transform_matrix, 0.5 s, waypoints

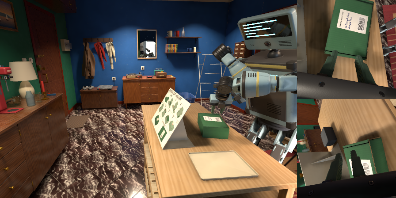R 313 -127 1008, 43 -67 -61, -55 34 -76, 20. L 516 11 1008, -27 -43 -86, -85 53 0, 40. Base. Camera 1234 716 1351, -35 -90 -28, -93 37 -1
right matrix: -0.721 -0.546 0.427 0.313 -0.658 0.345 -0.670 -0.127 0.218 -0.764 -0.608 1.008; gripper: 0.020
left matrix: -0.459 -0.848 -0.267 0.516 -0.732 0.531 -0.427 0.011 0.503 0.000 -0.864 1.008; gripper: 0.040
base: 0.000 0.000 0.000

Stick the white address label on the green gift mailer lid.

done
